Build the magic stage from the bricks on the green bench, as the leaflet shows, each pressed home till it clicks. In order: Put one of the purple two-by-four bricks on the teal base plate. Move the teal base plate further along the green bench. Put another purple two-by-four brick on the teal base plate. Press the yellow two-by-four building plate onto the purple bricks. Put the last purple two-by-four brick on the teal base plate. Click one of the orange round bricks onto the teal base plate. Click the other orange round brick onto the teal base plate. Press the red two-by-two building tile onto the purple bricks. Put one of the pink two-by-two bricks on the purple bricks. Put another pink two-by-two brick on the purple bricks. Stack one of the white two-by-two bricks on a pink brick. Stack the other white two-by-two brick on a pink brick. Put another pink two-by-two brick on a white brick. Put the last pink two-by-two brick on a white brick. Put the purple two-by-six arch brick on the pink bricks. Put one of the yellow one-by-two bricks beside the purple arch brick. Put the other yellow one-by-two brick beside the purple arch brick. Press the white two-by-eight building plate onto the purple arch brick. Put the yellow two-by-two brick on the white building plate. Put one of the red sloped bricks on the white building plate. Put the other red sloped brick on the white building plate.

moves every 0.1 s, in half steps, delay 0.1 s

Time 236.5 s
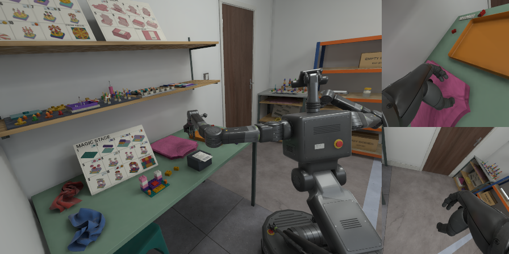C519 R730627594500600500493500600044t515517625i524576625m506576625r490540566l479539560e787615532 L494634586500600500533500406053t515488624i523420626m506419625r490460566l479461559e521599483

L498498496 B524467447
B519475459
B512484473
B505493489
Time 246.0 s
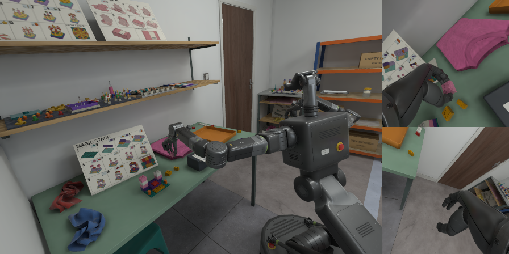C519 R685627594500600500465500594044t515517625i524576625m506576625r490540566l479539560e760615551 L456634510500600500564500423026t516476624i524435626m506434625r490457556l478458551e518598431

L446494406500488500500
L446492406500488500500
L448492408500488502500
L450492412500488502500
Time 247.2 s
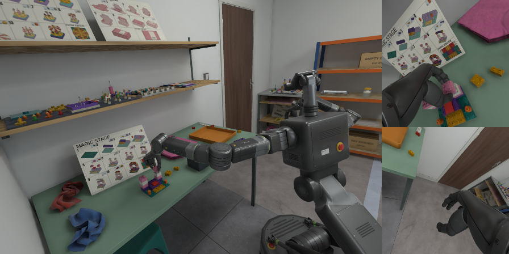C519 R685627594500600500466500594044t515517625i524576625m506576625r490540566l479539560e760615551 L436637477500600501575501433026t516476624i524435626m506434625r490457556l478458551e521596424

hold
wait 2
L502498502
L500500502
L500506502
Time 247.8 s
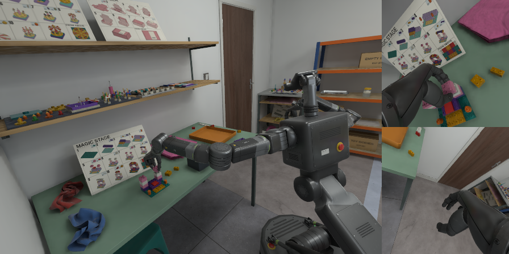C519 R685627594500600500466500594044t515517625i524576625m506576625r490540566l479539560e760615551 L436637478500600501575501434026t516476624i524435626m506434625r490457556l478458551e521596424

L502508500
L502508500
L502504500
L502508500
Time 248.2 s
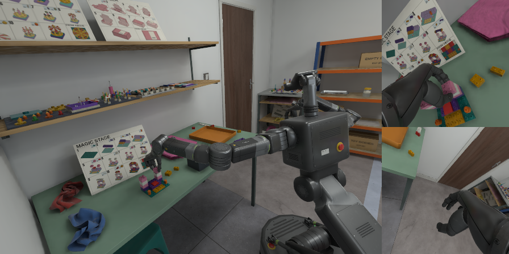C519 R685627594500600500465500594044t515517625i524576625m506576625r490540566l479539560e760615551 L436639478500600501575501434026t516476624i524435626m506434625r490457556l478458551e521596424

L502512500
L502516500
L502520500
hold
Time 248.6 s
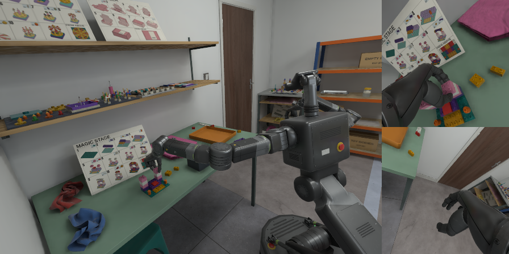C519 R685627594500600500466500594044t515517625i524576625m506576625r490540566l479539560e760615551 L436640478499600501575501434026t515476624i524436625m506435625r490457556l478458551e521596424

hold
L502506500
L502500500
L502500500
L502500500
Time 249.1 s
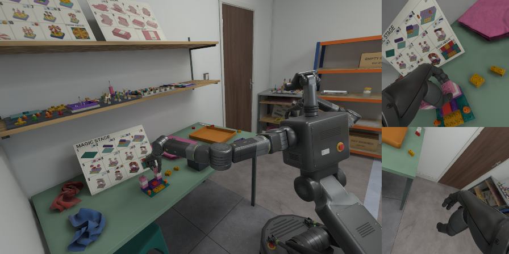C519 R685627594500600500466500594044t515517625i524576625m506576625r490540566l479539560e760615551 L436640478499600501575501434026t515476624i524435625m506434625r490457556l478458551e521596424

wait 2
L502498500t501486497i499507498m500506498
Lt500499500i500501500m500501500
Lt500501500i500499500m500499500
L502494500t500501500i500498500m500498500
L504476502t500501500i500498500m500498500
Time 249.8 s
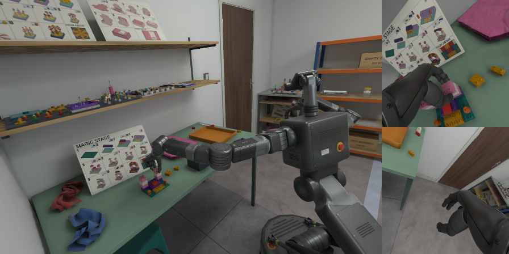C519 R685627594500600500466500594044t515517625i524576625m506576625r490540566l479539560e760615551 L436640478500600501575501434030t515478624i524434626m506433625r490457556l478458551e521596424

L510458508t500502500i500498500m500498500
L535452530500502502500t500508500i500490500m500492500r500501504l501502502
L560460551t500510500i500487500m500488500l500501502e507500482
L577472567500502500500t500507500r500502507l500501504
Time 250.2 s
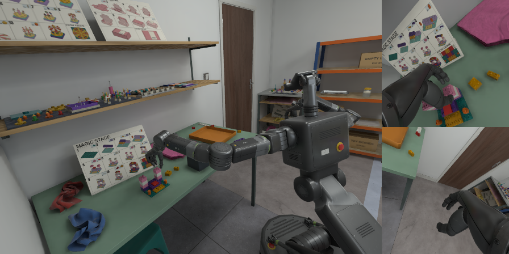C519 R685627594500600500465500594044t515517625i524576625m506576625r490540566l479539560e760615551 L440633481499600501575501434041t515483624i524427626m506427625r490458558l478459552e521595423

L583480572500502500500l500501503
L583488574500504498500r499499503l501502505
L583486574r500500502
L583486572500502498500r500500502l501501504
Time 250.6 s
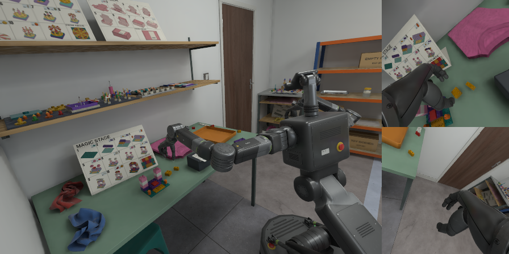C519 R685627594500600500466500594044t515517625i524576625m506576625r490540566l479539560e760615551 L456629496499600501574501432053t515488624i524419626m506420625r490458563l479461557e523595420

L585486574498504500500l500500502
L585486574r500501501
L579488570r500501501
L567490559500502498500
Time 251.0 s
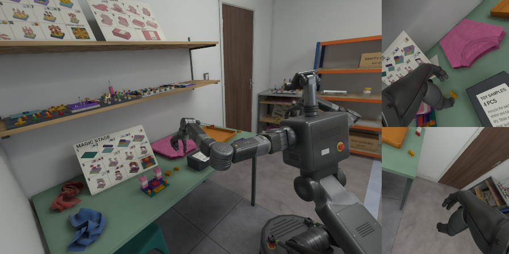C519 R685627594500600500466500594044t515517625i524576625m506576625r490540566l479539560e760615551 L473627510499600500572501431053t515488624i524419626m506419625r490459565l479461559e522595422

L554490546
L540492532
L527494521
L515496511
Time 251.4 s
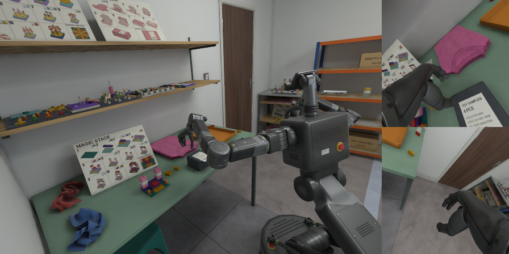C519 R685627594500600500465500594044t515517625i524576625m506576625r490540566l479539560e760615551 L482626519500600500572500431053t515488624i524419626m506419625r490460566l478461559e519596427

hold
hold
hold
hold
B500499499
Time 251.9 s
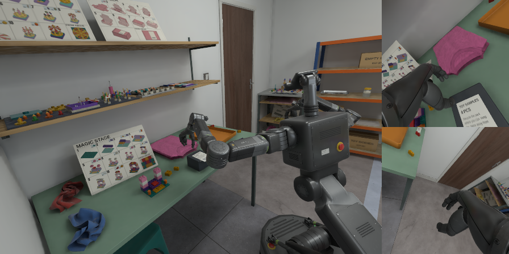C519 R685627594500600500466500594044t515517625i524576625m506576625r490540566l479539560e760615551 L484626520500600500572500431053t515488624i524419626m506419625r490460566l478461559e519596429

B497491489
B493478472
B488465455
B485458445
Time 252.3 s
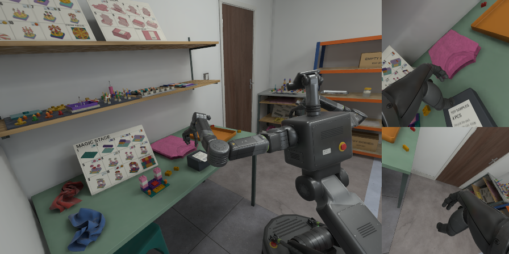C519 R697626592501600500471500596044t515517625i524576625m506576625r490540566l479539560e768615547 L492627530501600500568499427053t515488624i524419626m506419625r490460566l478461559e522596434

B484457445
B487464454
B492477470
hold
